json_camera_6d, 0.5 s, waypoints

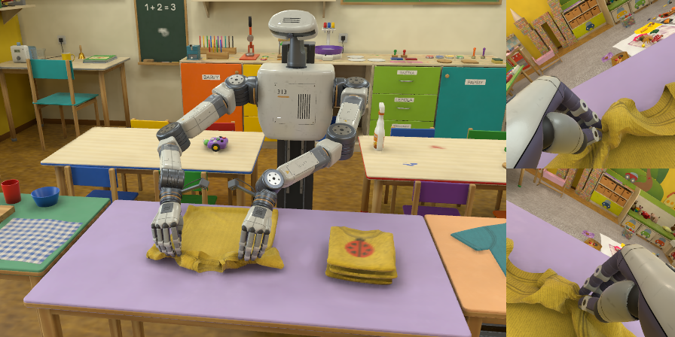R -210 229 1362, 16 99 2, -13 4 -99, 0, tips 15 40 125, 20 53 126, 3 49 126, -13 47 122, -28 49 109. L -26 234 1336, -24 97 7, 13 -4 99, 0, tips 14 -40 125, 21 -51 126, 3 -51 126, -13 -47 121, -28 -49 110. Camera 752, -1 -93 -37
{"right": {"position": [-0.210, 0.229, 1.362], "rotation": [0.978, -0.160, -0.134, -0.129, 0.040, -0.991], "gripper": 0.000, "thumb": [0.015, 0.040, 0.125], "index": [0.020, 0.053, 0.126], "middle": [0.003, 0.049, 0.126], "ring": [-0.013, 0.047, 0.122], "little": [-0.028, 0.049, 0.109]}, "left": {"position": [-0.026, 0.234, 1.336], "rotation": [-0.963, -0.246, 0.112, 0.127, -0.044, 0.991], "gripper": 0.000, "thumb": [0.014, -0.040, 0.125], "index": [0.021, -0.051, 0.126], "middle": [0.003, -0.051, 0.126], "ring": [-0.013, -0.047, 0.121], "little": [-0.028, -0.049, 0.110]}}

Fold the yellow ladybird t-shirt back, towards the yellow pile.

{"right": {"position": [-0.234, 0.246, 1.359], "rotation": [0.990, -0.077, -0.120, -0.122, -0.012, -0.992], "gripper": 0.000, "thumb": [0.017, 0.057, 0.119], "index": [0.020, 0.043, 0.122], "middle": [0.004, 0.043, 0.123], "ring": [-0.013, 0.047, 0.122], "little": [-0.028, 0.049, 0.109]}, "left": {"position": [-0.006, 0.254, 1.328], "rotation": [-0.978, -0.164, 0.126, 0.127, 0.007, 0.992], "gripper": 0.000, "thumb": [0.019, -0.073, 0.109], "index": [0.019, -0.034, 0.118], "middle": [0.005, -0.043, 0.121], "ring": [-0.013, -0.047, 0.121], "little": [-0.028, -0.050, 0.110]}}
